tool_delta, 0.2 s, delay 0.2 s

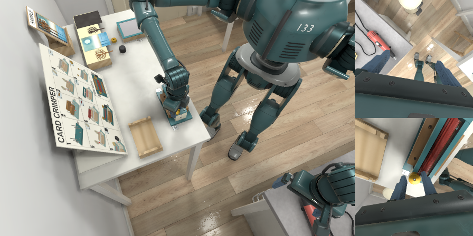R 3 746 414, 0 100 0, 48 0 88, 35. L 334 630 74, 0 100 0, -79 0 61, 110. Base. Camera 832, 1 89 46, 100 -1 0

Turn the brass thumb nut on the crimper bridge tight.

R499501500500500387500 L500500500
